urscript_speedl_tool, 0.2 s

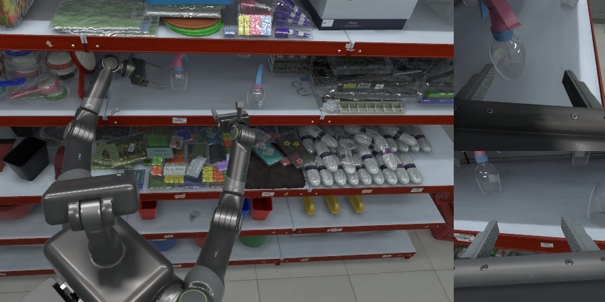R 60 886 1042, -27 25 93, 96 0 28, 86. L -211 874 1206, 86 44 28, 24 13 -96, 94. Camera 2168, 5 73 68, 100 -7 0

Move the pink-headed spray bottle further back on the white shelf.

speedl(in_tool([0.042, -0.024, 0.028, -0.06, 0.13, 0.04]), a=5) # right
rq_move(56) # right
speedl(in_tool([-0.017, -0.123, 0.057, 0.06, 0.12, -0.53]), a=5) # left
rq_move(37) # left
